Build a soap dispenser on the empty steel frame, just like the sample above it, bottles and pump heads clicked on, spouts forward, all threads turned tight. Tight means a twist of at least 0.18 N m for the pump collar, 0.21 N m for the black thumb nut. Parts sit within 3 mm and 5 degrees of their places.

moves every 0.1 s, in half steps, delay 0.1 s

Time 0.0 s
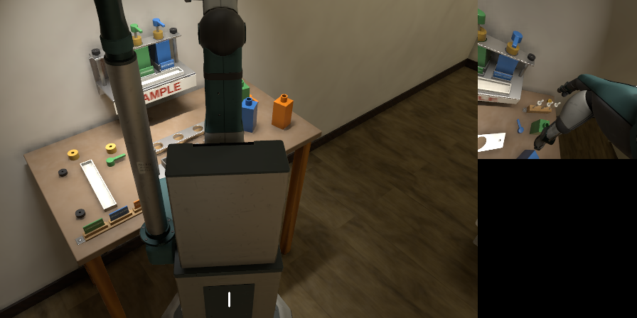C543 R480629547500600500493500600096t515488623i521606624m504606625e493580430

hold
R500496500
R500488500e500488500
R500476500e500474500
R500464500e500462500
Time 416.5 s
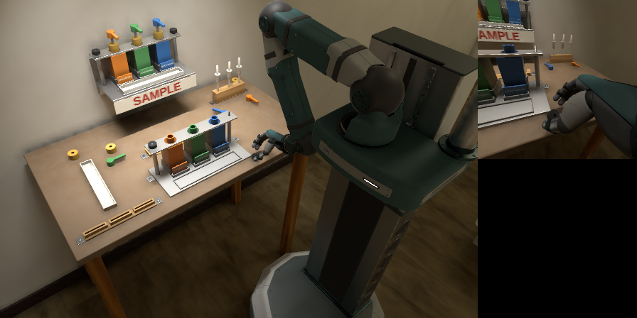C543 R519711488438578507500491600045t515517625i521577625m504577625e527598491

R499506498513496501500
R501506497510496501500
R501510497510496501500
R500514500508498502500
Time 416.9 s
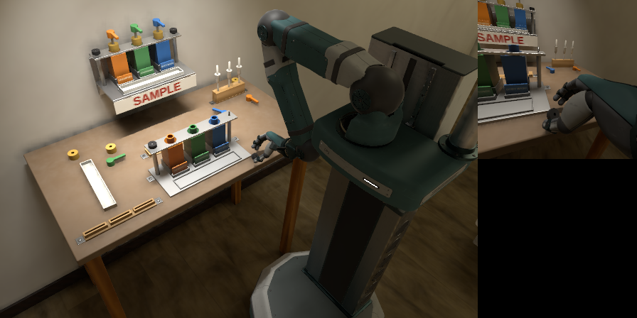C543 R519713488437577511497483599045t515517625i521577625m504577625e527604492

R500516500
R500514500
R500510500
hold
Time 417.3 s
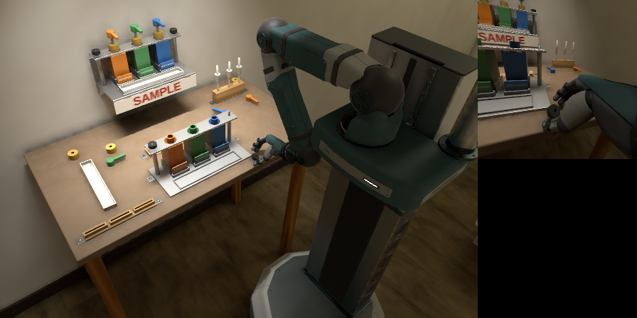C543 R519716488436576513496480598045t516517625i521577625m504577625e527609492

hold
hold
R500502500502500499500t499506500i500495500m500495500
R501500502
Ri500495500m500495500
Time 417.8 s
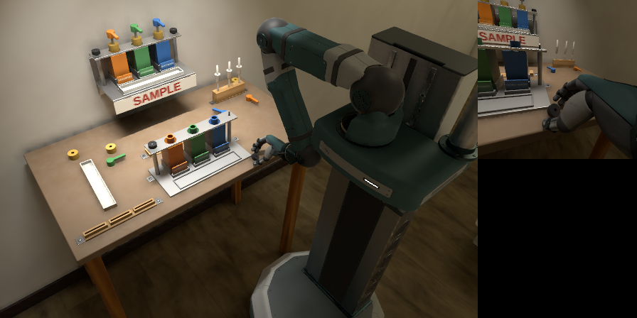C543 R519716488437576513496480598040t517520625i521574625m504574625e526609492

Rt499505500i500495500m500495500
Rt499504500i500495500m500495500
Rt499504500i500495500m500495500
Rt500504500i500495500m500495500
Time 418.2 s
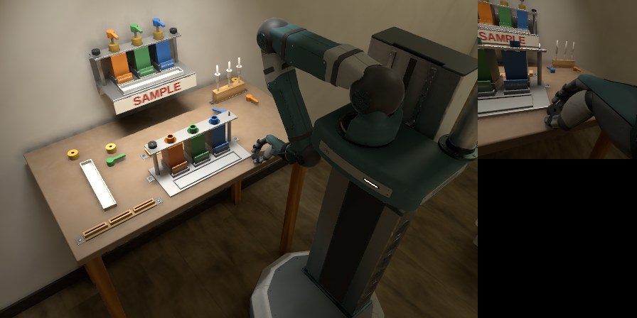C543 R519716488437576513496480598027t515526625i521568625m504568625e527609492

Rt500505500i500495500m500495500
Rt500505500i500495500m500495500
R499498498t500502499i500499499m500499499
R500488500t500506498i500497499m500499499
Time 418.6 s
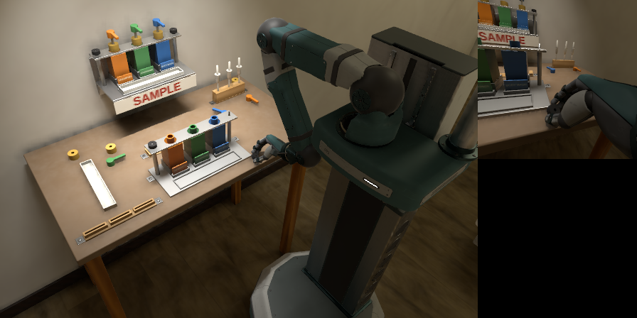C543 R519716488437576513496480598021t515528625i521564626m504564626e527609492

R499478503t501509497i500496498m500498498
R503472508500502500500m500498499
R504474514500504500500m500497499
R505480516500504500500
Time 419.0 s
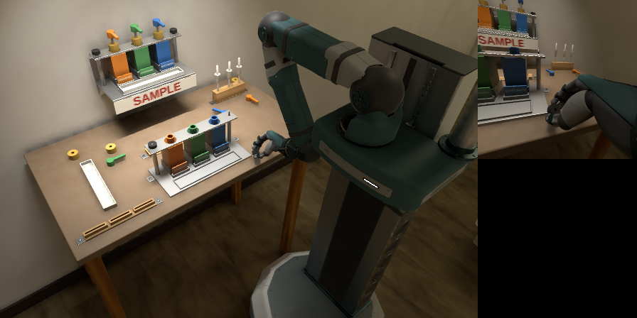C543 R519711489437576514497480598020t515529624i522564625m504565625e527605492

R505486511500504500500
R503492505
R499496503
hold
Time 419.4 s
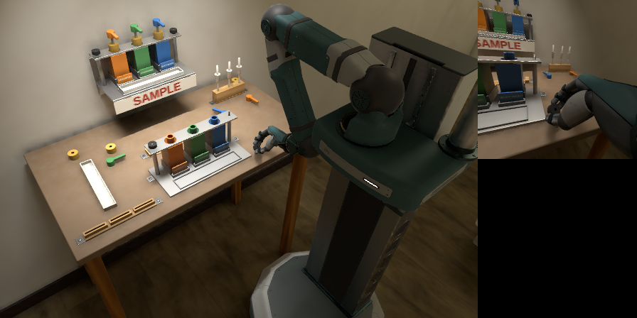C543 R520708491437576515499480598020t515529624i522564625m504565625e529600493

hold
hold
R500498500
hold
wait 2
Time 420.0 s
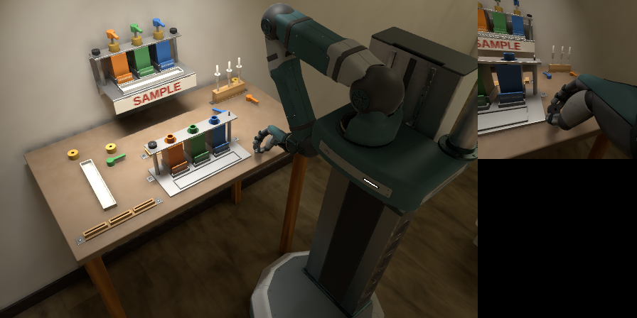C543 R520708491437576515499480598020t515529624i522564625m504565625e529600493

R498490511502496489500
R496480524503492479500
R495472534503488472500
R494468539506486468500
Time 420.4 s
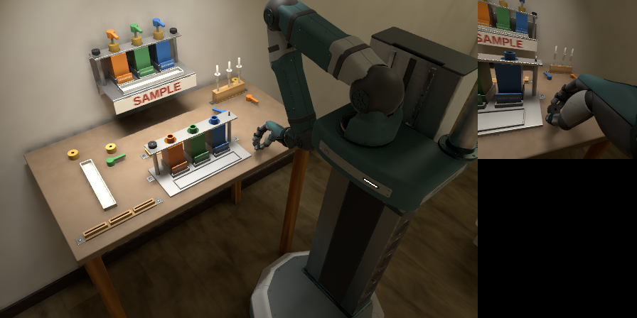C543 R520706495445582514493479598020t515529624i522564625m504565625e531593493

R493464540506484468500
R490460540505482466500
R482450535504478469500
R476440532503476472500
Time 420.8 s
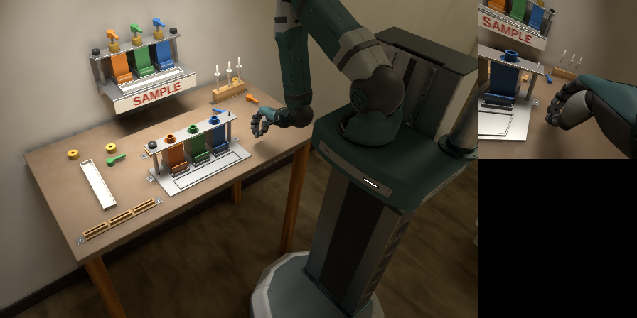C543 R518698503464593511475479595020t515529624i522564625m504565625e536573488

R471434528503476472500
R466432529502474473500
R462434526503474475500
R457438522503472475500
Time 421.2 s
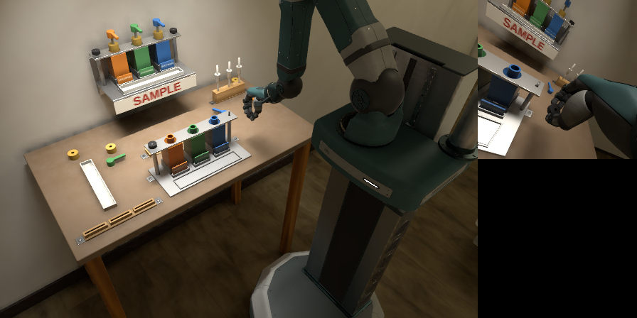C543 R512684510482598509454484587020t515529624i522564625m504565625e543552475

R441458512503470479500
R427480501502470485500
R432500494500476488500
R447510491500482493500
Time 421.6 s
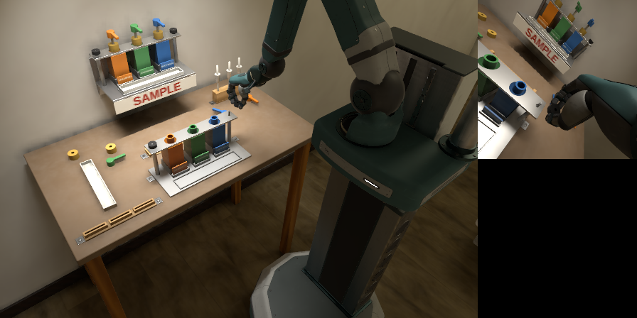C543 R500677512495600508435491575020t515529624i522564625m504565625e544544466

R470514493501490497500
R489514498
R496510498
hold
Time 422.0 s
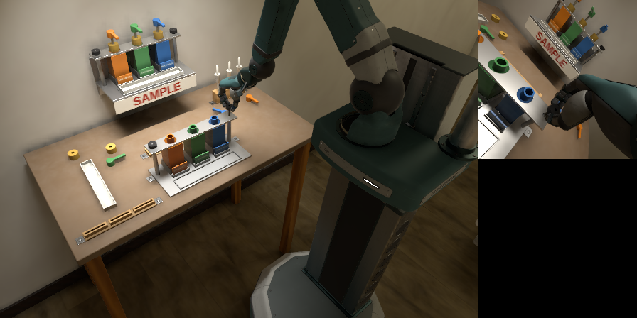C543 R495680511497600508430492571020t515529624i522564625m504565625e540547466

hold
R502500499
hold
hold
hold
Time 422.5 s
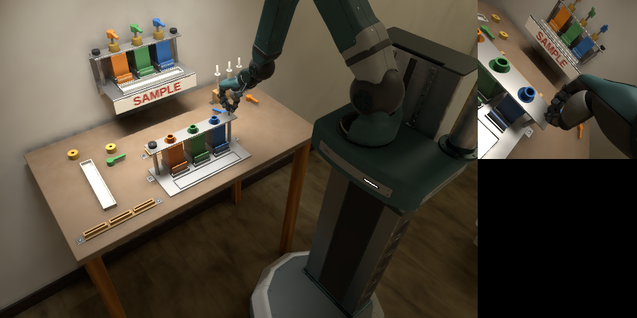C543 R495680511497600508430492571020t515529624i522564625m504565625e540547467

R500510500
R500520500
R500520500
R500516500
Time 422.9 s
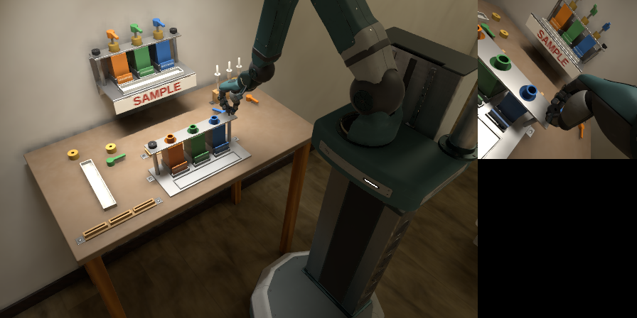C543 R495683511497600508430492571020t515529624i522564625m504565625e539549468

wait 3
Rt500505499i499496499
Rt500502500i500499500m500499500
Rt500499500i500501500m500501500
Rt500497500i500503500m500503500
R500500500t500495500i500505500m500505500
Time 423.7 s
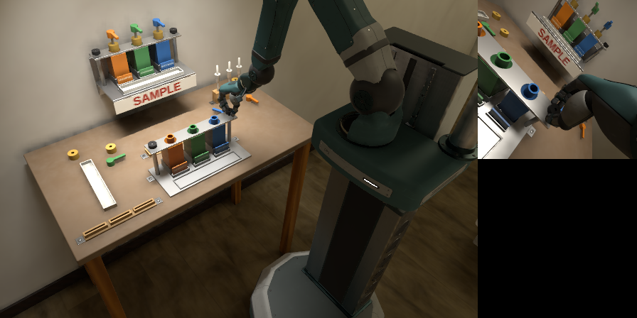C543 R495684511497600508430492571022t515528624i522565625m504566625e538550469

Rt500485500i500516500m500515500
Rt500487500i500513500m500513500
hold
Rm500502500
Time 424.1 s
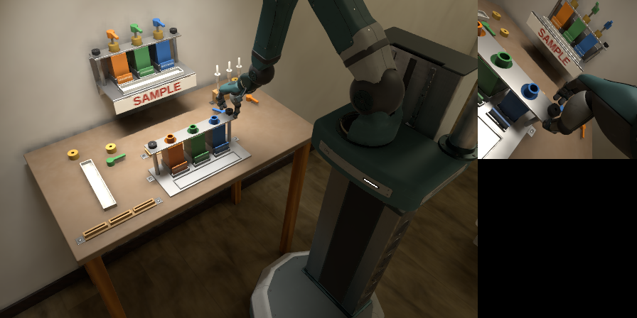C543 R495684511497600508430492571049t515515624i521579625m504580625e538550469

hold
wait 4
R500498500
hold
R494500509496502498500
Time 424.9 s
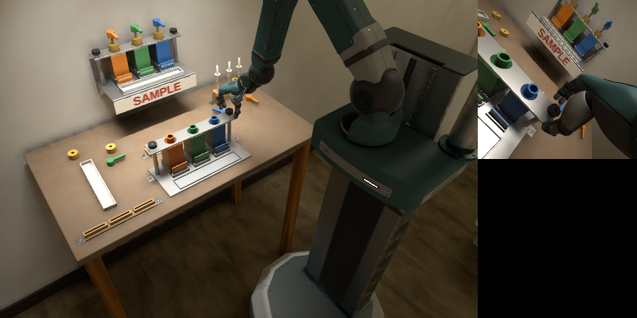C543 R495684511497600508430492571052t515513624i521580625m504580625e538550469

R487504518491504496500
R485506521491506496500
R484504520491506496500
R474502507493500497500
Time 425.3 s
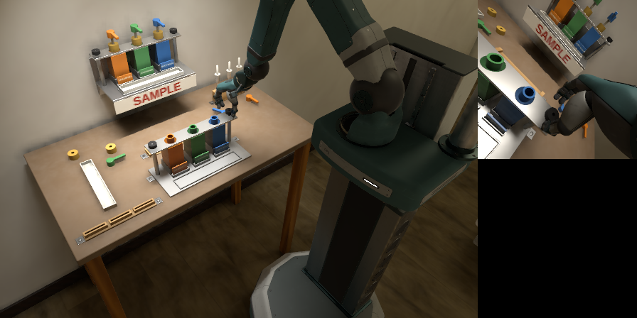C543 R492685514499600502432498573053t515513624i521580625m504580625e537551470

R463500498497496499500
R461500506500496500500t501506500
R471500521t501508500
R489498535501502502500t499509500
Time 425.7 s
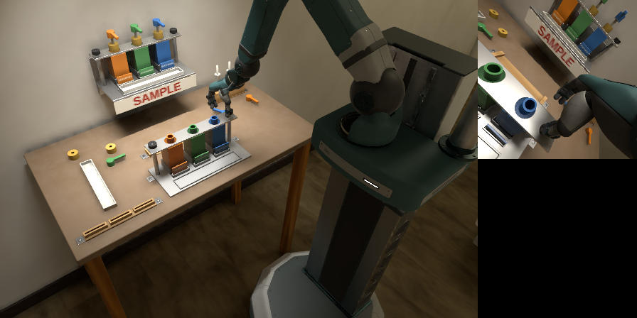C543 R486685515501600499431501572057t517508624i521580625m504580625e535553470

R509498540501506502500t497508500
R529500531500508500500t493506500
R539502516500508500500t491500500
R539502494t492496500
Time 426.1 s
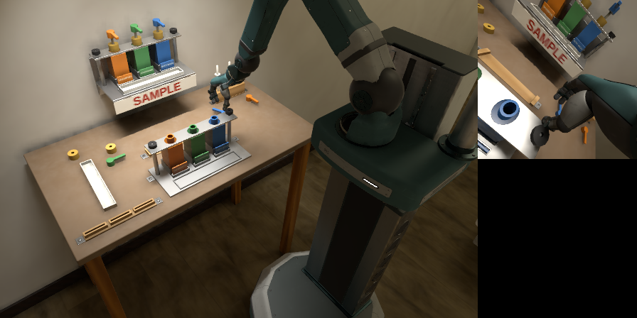C543 R489685522500600499435501576044t518521624i521580625m504580625e536554472

R529502474t495493500
R509500466500496500500t498494500
R490500462500492500500t502493501
R473502470500490500500t505495501
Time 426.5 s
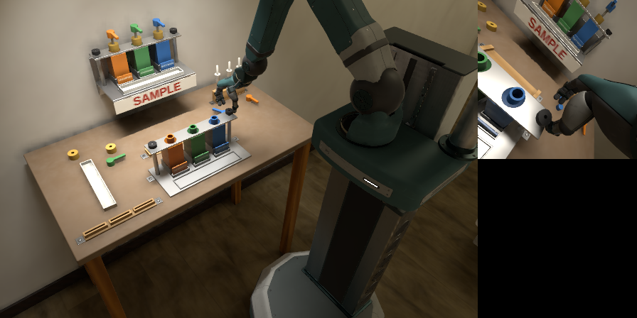C543 R493685517500600500434500576050t507515624i521580625m504580625e538552472

R460500483500492500500t509497501
R460500504t510502501
R470500524t508507500
R489500535501504502500t504509500
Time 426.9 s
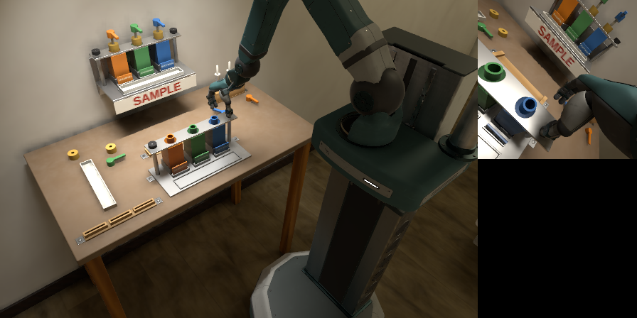C543 R486685515501600499431501572061t516505625i521580625m504580625e535553470

R509498540501506502500t500511499
R525500532500508500500t495510499
R538502518500508500500t490505500
R538502497t490498501
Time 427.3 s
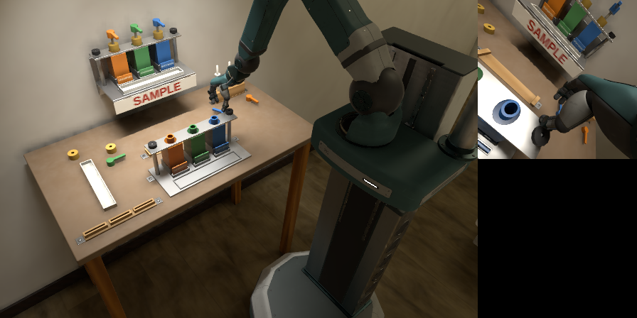C543 R488685522500600499435500576044t524522623i521580625m504580625e536554472

R529502474t491493501
R511502462502496499500t494490501
R492502458500492500500t498488501
R474502467500490500500t504489501
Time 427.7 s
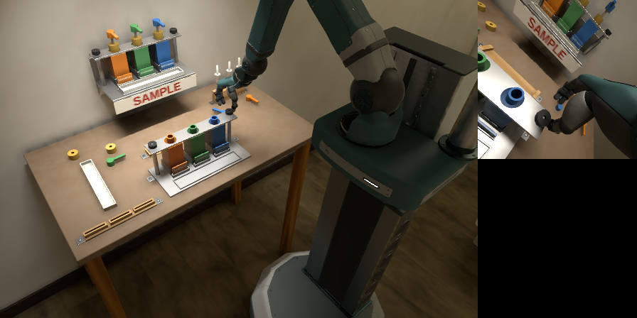C543 R493685518500600500435500576046t507519623i521580625m504580625e538552472

R460502483500492500500t509493501
R460502504t511500501
R469500522t509505500
R489498535501502502500t506509500
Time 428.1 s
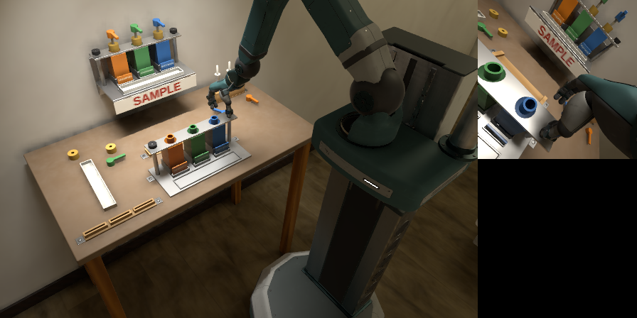C543 R486686515500600499431501572062t515503624i521580625m504580625e535553470

R509498540501506502500t501511500
R526500533500508500500t496510500
R536500520500508500500t493507500
R540502496t491499500
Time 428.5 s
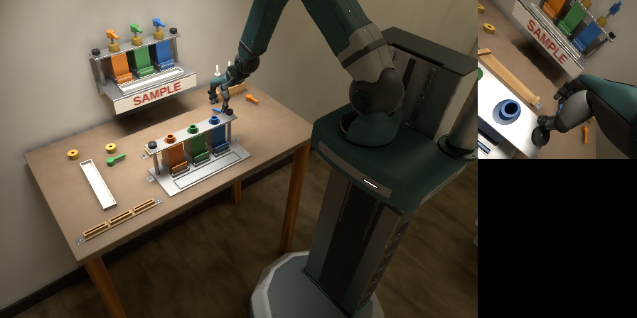C543 R488685522500600500435500576045t526520624i521580625m504580625e536554472

R532504475t489494501
R510504460502496499500t490489501
R491504456500492500500t494486501
R473504465500490500500t501487501
